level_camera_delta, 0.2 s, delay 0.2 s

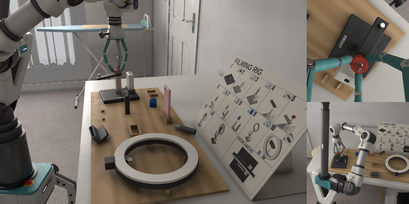R -164 332 1170, 0 100 1, -34 0 94, 30, tips 0 -18 199, 20 12 199, -19 12 199. Base. Camera 476, 0 39 92, 100 0 0

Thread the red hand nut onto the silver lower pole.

R499501500500528500485t500510497i480492493m518492494 B500500500
